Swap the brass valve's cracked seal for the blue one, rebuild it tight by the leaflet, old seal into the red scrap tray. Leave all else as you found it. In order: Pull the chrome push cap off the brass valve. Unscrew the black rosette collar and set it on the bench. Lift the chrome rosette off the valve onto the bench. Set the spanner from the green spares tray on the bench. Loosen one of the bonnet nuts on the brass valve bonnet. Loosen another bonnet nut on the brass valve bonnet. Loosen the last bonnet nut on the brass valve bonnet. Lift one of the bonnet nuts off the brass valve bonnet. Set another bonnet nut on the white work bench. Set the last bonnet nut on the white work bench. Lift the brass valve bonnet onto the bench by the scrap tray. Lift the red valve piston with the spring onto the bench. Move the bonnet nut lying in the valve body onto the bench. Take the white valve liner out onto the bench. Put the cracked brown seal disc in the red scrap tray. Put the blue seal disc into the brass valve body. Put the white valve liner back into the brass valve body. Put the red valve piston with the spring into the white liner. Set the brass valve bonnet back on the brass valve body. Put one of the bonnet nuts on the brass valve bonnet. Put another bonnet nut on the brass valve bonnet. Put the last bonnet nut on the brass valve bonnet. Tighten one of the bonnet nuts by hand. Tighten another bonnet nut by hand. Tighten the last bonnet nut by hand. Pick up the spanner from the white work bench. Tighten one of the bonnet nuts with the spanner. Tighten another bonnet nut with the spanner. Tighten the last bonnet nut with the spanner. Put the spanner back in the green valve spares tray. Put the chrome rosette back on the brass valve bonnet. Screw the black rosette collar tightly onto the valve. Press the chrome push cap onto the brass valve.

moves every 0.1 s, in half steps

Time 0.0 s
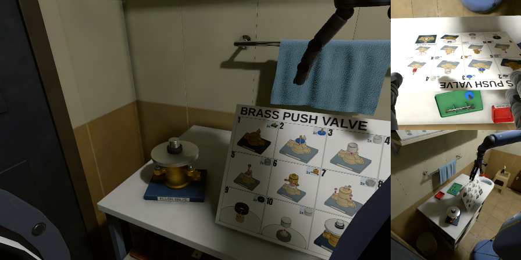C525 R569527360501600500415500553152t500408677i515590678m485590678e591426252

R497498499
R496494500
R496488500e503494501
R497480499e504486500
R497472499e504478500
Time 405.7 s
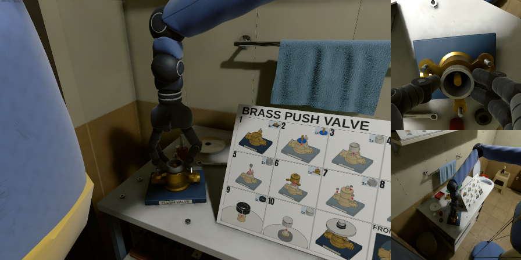C525 R480594403500600500401500514044t500466677i515533678m485533678e572467364

Rt500496500i500505500m500505500
Rt500494500i500506500m500506500
Rt500494500i500505500m500506500
R496498499i500504500m500503500
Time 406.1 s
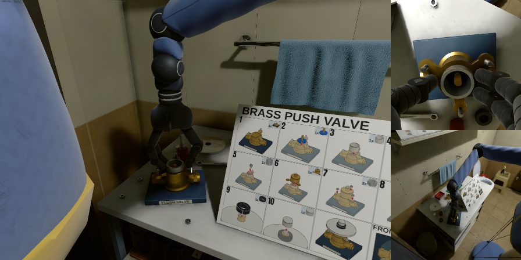C525 R480594403500600500401500514055t500461677i515538678m485538678e572467364

Rt500499500m500500501
Rt500501500m500499500
R498498499
Ri500500501m500499500
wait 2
R498480499
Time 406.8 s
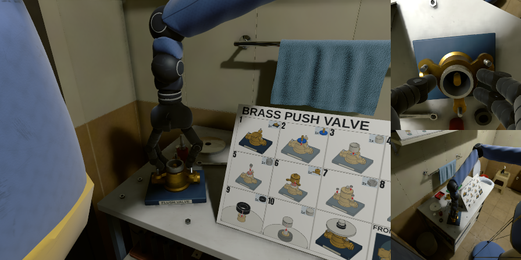C525 R480594403500600500401500514056t500460677i515540678m485538678e572467364

R499462502t500503500i500496500m500497500
R499462515i500497499
R498474527t500506499i500495499m500495499
R499482537t500502500i500498500m500498500
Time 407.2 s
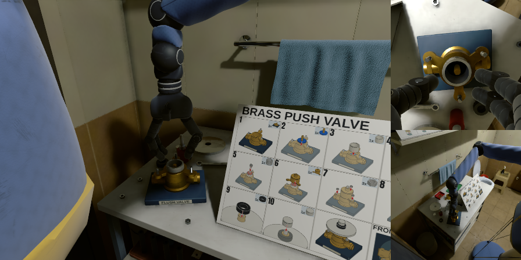C525 R480587406500600500401500514050t500464676i515537678m485535678e572463365

R501484545t500499500m500501500
R500486549m500501500
R501488553m500501500e481486515
R503492561
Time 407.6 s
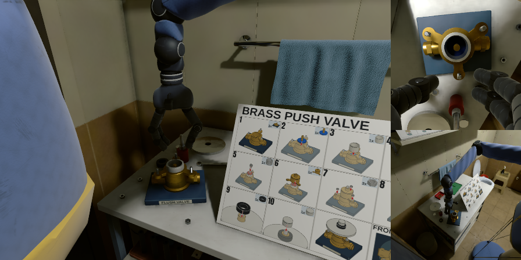C525 R481585417500600499401500514050t500463676i515536678m485535678e568460368

R502496567
R500498568
R502498567
R503498563
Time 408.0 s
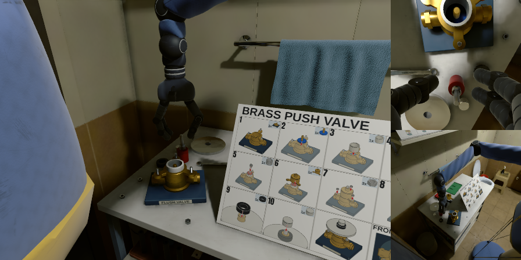C525 R482584433500600499401500514050t500463676i515536678m485535678e562460372

R502498557
R500496543e473496517
R499496529
R499496515
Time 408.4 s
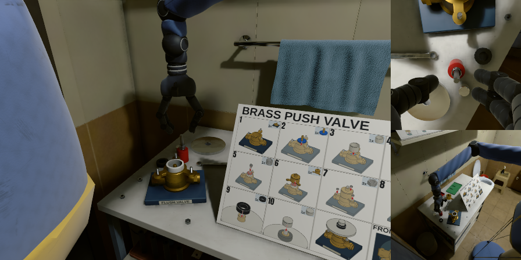C525 R482584443500600499401500514050t500463676i515536678m485535678e557459375

R499498504
hold
hold
hold
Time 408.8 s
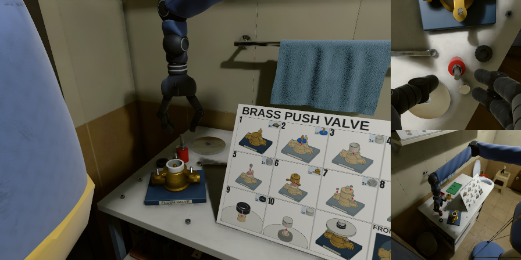C525 R483584443500600500401500514050t500463676i515536678m485535678e557459375

R496516499
R498538499
R498554499
R498560499
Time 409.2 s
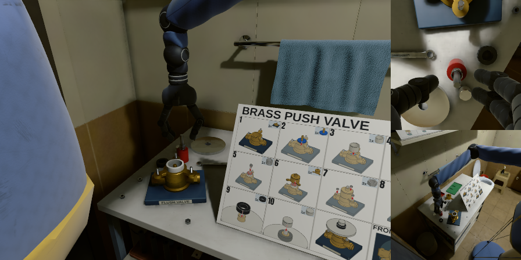C525 R482593444500600499401500514050t500463676i515536678m485535678e556464375

R497558497
R500552498
R500536498e492518500
R500520498e492510502
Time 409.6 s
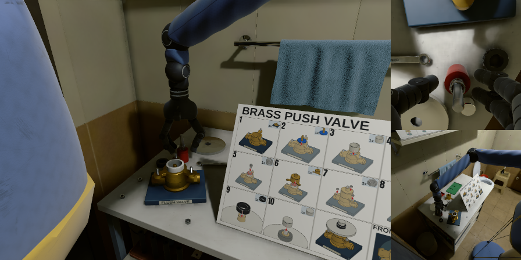C525 R483604443500600499401500514050t500463676i515536678m485535678e553471375

R498504500e494510501
Re496510501
R498498499
Rt500504500i500496500m500496500
Rt500511500i500488500m500488500
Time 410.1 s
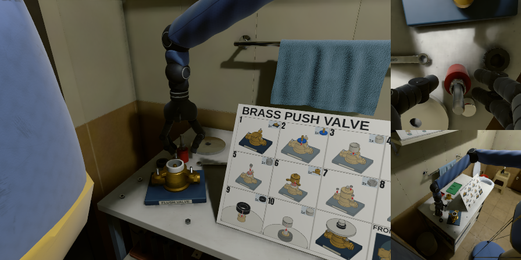C525 R483605443500600500401500514049t500464676i515535678m485535678e553471375

Rt500511500i500488500
Rt500511500i500489500m500490500
Rt500503499i500498499m500498499
Rt500510496i500493497m500494497
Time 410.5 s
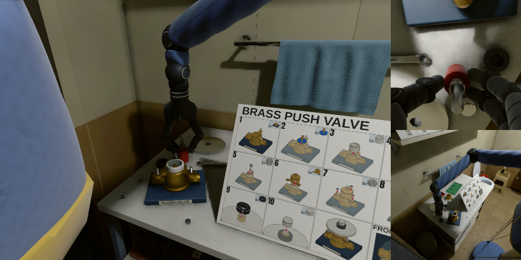C525 R483604443500600500401500514031t500472677i515526679m485526678e553471375

Rt500517493i500488495m500488495
Rt500517493i500487495m500487495
Rt500518493i500485495m500485495
Rt500518494m500485496
R498494499
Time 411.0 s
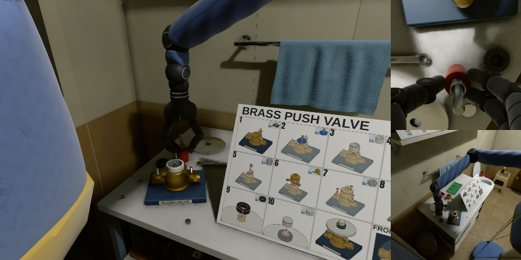C525 R483605443500600500401500514029t500474676i515525678m485525677e553471375

R498490499
R498482499
R498470499
R498462500
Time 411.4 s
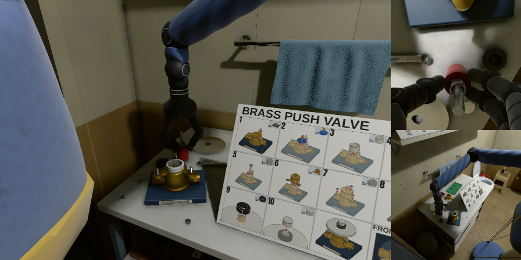C525 R483601443500600500401500514029t500474676i515525678m485525678e554470375

R498472500
hold
hold
hold
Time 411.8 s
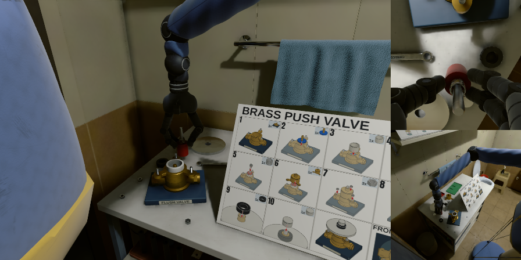C525 R483598443500600500401500514029t500474676i515525678m485525678e555468375

R496486493
R496468483
R497442470
R493420456e530454488
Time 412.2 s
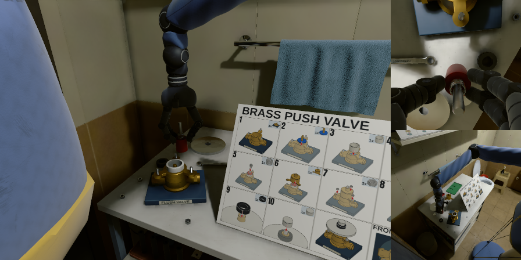C525 R482590439500600500401500514029t500474676i515525678m485525678e558464374

R492410444500500500500e539444482
R491416430e542454477
R492446409e535446481
R491476395498500500500e531452482
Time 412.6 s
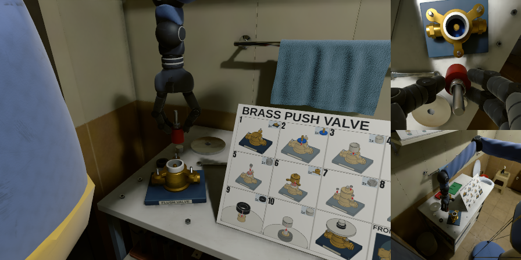C525 R481576422500600502401500514029t500474676i515525678m485525678e567452369

R490502393e530488480
R490512410e528510479
R494516434498500500500e521518485
R494508460e512510491
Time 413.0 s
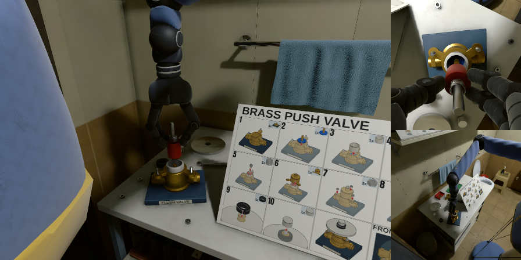C525 R480578405499600502401499514029t500474676i515525678m485525678e572451365

R495508479
R497498495
R497498497
hold
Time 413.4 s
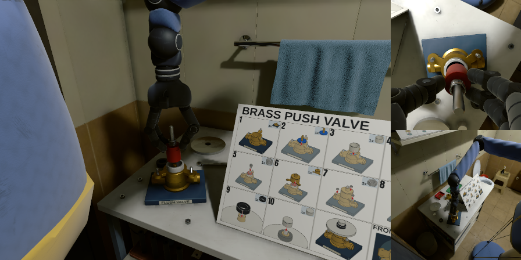C525 R480579403499600501401499514029t500474676i515525678m485525678e573452365

hold
hold
R497500497508500498500
R498506492516500498500
R498508490518500498500
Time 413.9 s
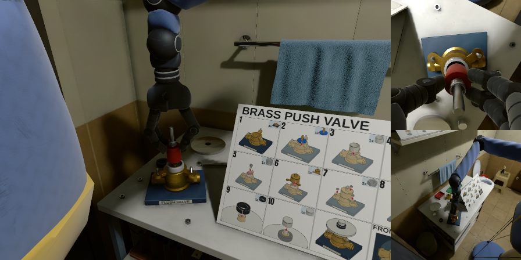C525 R480580403500600506401499514029t500474676i515525678m485525678e574453364

R498508492518500498500
R497508495
R497508497504500499500
hold
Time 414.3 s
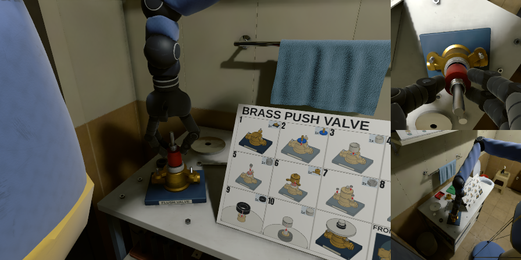C525 R480582402501599515401499514029t500474676i515525678m485525678e575455363

R497500497
R497500495
R496500493
R497500495498500500500
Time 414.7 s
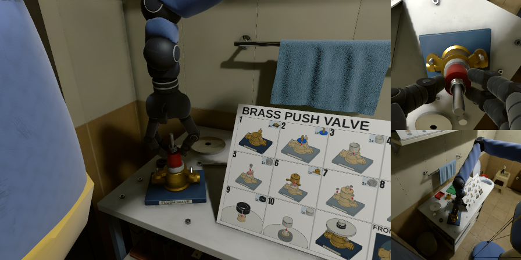C525 R480583401501599515401499514029t500474676i515525678m485525678e575455363

R498500499494500501500
R497502505490500500500
R498502509486500501500
R498502509486500501500
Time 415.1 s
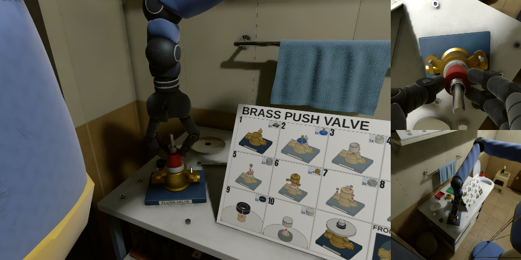C525 R480584402500600508401499514029t500474676i515525678m485525678e574456364

R500500508486500501500
hold
R498498500
R498498499500500500500
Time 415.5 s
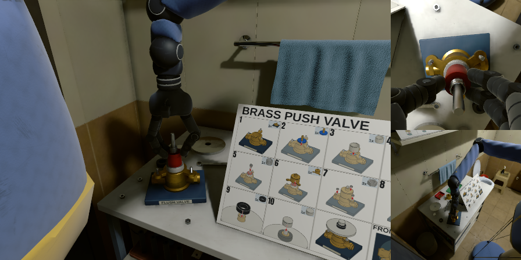C525 R480584403499600501401499514029t500474676i515525678m485525678e573456365

hold
hold
R498506499e500502500
R498514499e500506500
R498520499
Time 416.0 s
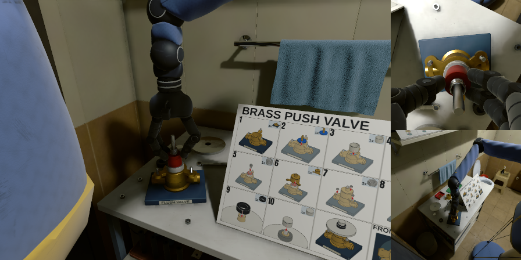C525 R480586403499600501401499514029t500474676i515525678m485525678e572457365

R498524499
R498520500
R498512500t500513495i500489497m500489496
Rt500505499i500496499m500496499
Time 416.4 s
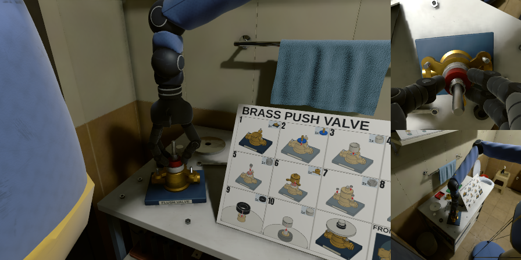C525 R480590403499600501401499514029t500474676i515525677m485525677e572460365

R497502497t500499500i500501500m500501500
Rt500498500i500503500m500503500
Rt500498499i500504500m500504500
Rt500497500i500505501m500505501
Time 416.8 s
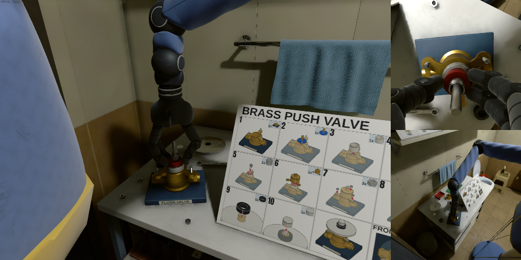C525 R480590403499600501401499514033t500471676i515527677m485527677e572460365

Rt500494500i500508501m500508501
Ri500509502
Ri500510501
Ri500505501m500501500
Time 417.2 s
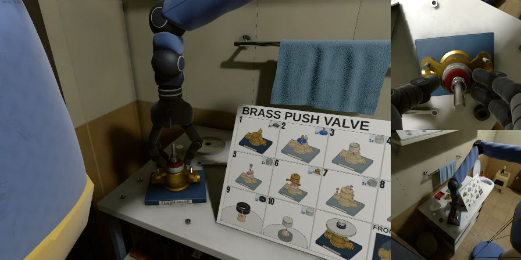C525 R480591403499600501401499514047t500465676i515535678m485534678e572460365

Ri500500499
Ri500498500
hold
R498498499
Ri500499500
R498496499
R498484499
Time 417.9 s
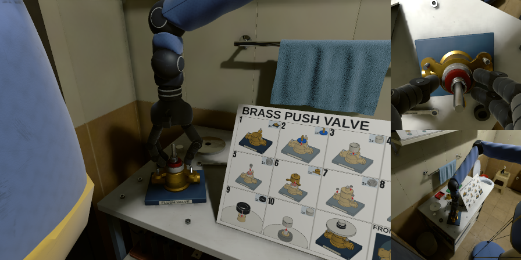C525 R480591403499600501401499514047t500465676i515534678m485534678e572460365

R498468499
R498446499
R498428500e511452495
R505424505500498500500e513446493
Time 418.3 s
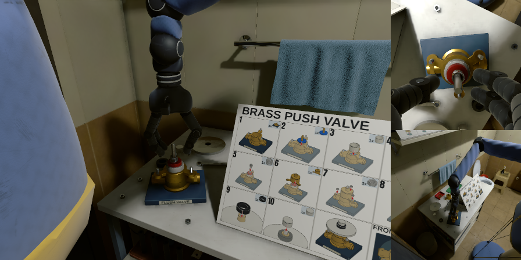C525 R480580403499600502401499514047t500465676i515534678m485534678e573453365

R519432510498496500500t500495500i500504500m500505500
R545448522498492500500t500487500i500513500m500513500
R568462535500490500500t500483500i500517500m500517500
R587468543500488498500i500513500
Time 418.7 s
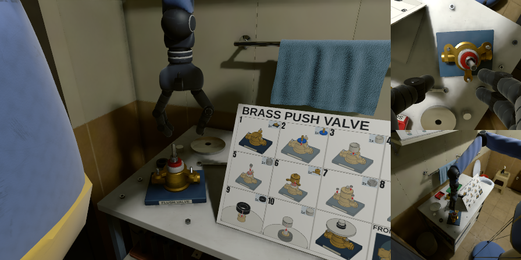C525 R490569408499600501400499508069t500453676i515545678m485545678e580444359

R594470547500486498500e538470464
R598480548500486500500e535474465
R603492549500486500500
R605502548500484498500
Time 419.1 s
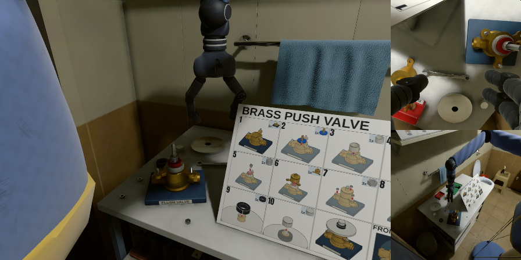C525 R512565419499600501400499497082t500447676i515551678m485551678e588438351

R600512548500484498500
R591528546501486498500
R584548541501486498500e503522497
R575568535501484498500e497530505
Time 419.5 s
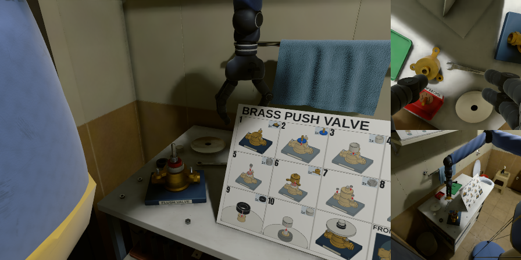C525 R533572429499600500401499486082t500447676i515551678m485551678e591441348

R568580533501484498500
R561580528501486498500
R551572523501488498500
R535548516504492499500
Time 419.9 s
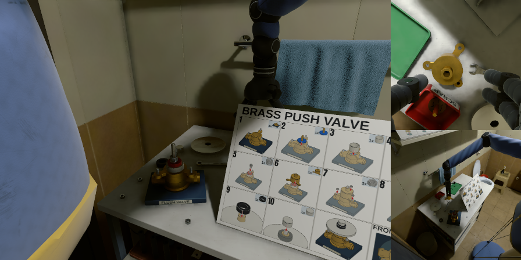C525 R548589436500600499403499475082t500447676i515551678m485551678e589450350

R518528508504496499500
R507512502
hold
hold
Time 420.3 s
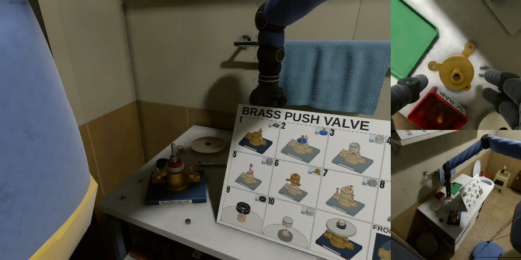C525 R551593437500600500404500473082t500447676i515551678m485551678e590452350

hold
hold
R500518498
R500538498e487526514
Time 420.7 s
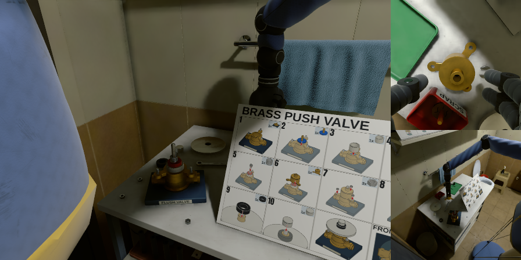C525 R551596437500600500404500473082t500447676i515551678m485552678e589453350

R498550499
R496548501
R499538496
R499522496
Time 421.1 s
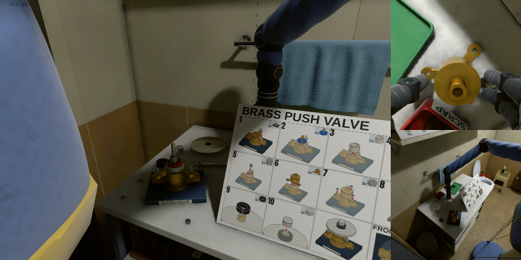C525 R551606437500600500404500473082t500447676i515551678m485552678e587460352

R498506499
hold
Rt500505500i500496500m500496500
R498498499t500513500i500488500m500488500
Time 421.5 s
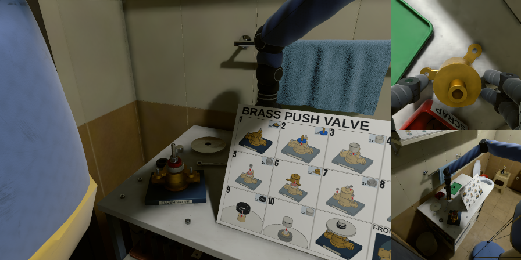C525 R551607437500600500404500473078t500449676i515549678m485550678e587461352

Ri500488500m500488500
Rt500512500i500488500m500488500
Rt500501500i500499500m500499500
Rt500510498i500493498m500494498
Rt500519495i500486497m500486497
Rt500524494i500482496m500482496
hold
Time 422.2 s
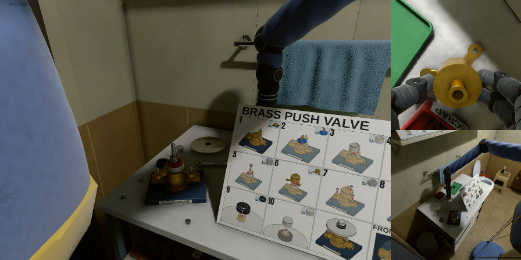C525 R551607437500600500404500473058t500460676i515540678m485540678e587461352

Rt500525494i500480496m500480496
R498494499
R498488499
R498480499
R498466500
R498456499
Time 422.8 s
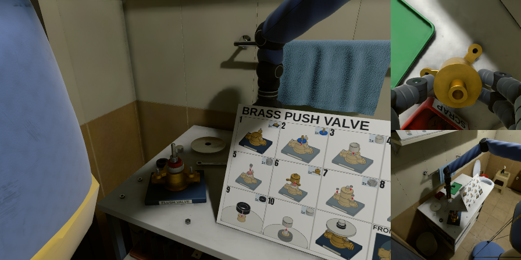C525 R551604437500600500404500473058t500460676i515540678m485540678e588459351

R496462499
hold
hold
hold
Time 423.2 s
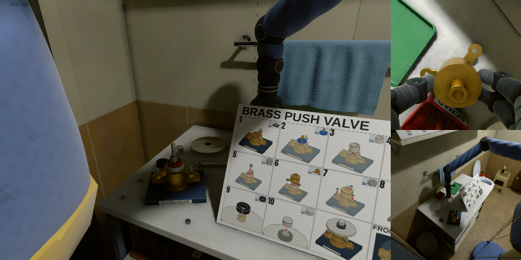C525 R551601437500600500404500473058t500460676i515540678m485540678e588457351

hold
R495480497500502500500
R493468496500504500500
R491460496500506500500
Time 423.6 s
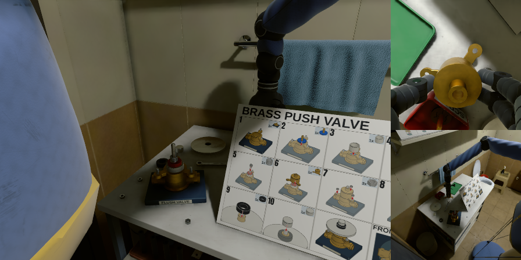C525 R550598437500600500403500475058t500460676i515540678m485540678e589456350

R488456495500506500500e502480500
R488448495500508500500
R486438493500512500500
R481420490500516500500
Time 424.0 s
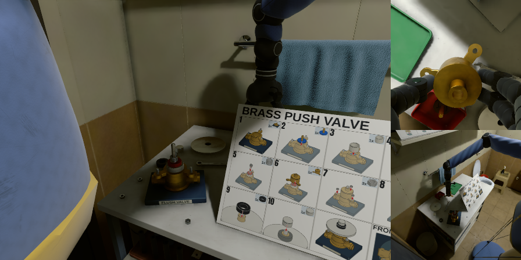C525 R548587435500600501401500483058t500460676i515540678m485540678e591450349

R477398489498520500500
R469388489498522500500
R458394488500522500500e498446499
R435420487500524500500
